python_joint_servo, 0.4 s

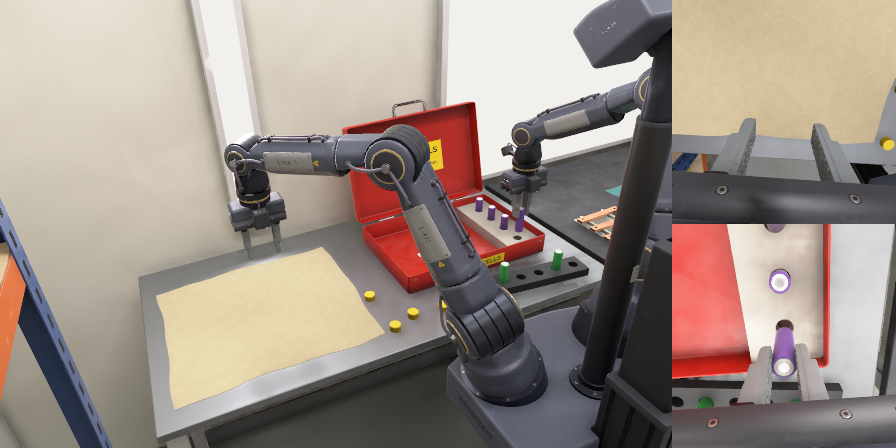R joints -13 21 -4 102 -21 62 20, 438 -186 121, 0 0 -100, 0 -100 0, 20. L joints -2 23 -49 66 3 85 -43, 422 514 225, 0 0 -100, -1 -100 0, 50. Torso joints 453. Base. Camera -533 676 826, 82 -28 -50, -37 -93 -8
right.servo_j([-0.230, 0.365, -0.063, 1.781, -0.365, 1.085, 0.354])
right.gripper.move(0.020)
left.servo_j([-0.036, 0.398, -0.860, 1.151, 0.048, 1.479, -0.756])
left.gripper.move(0.050)
torso.move(0.453)
base.move(0.000, 0.000, 0.000)

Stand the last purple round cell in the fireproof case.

right.servo_j([-0.208, 0.426, -0.079, 1.837, -0.384, 0.962, 0.367])
right.gripper.move(0.000)
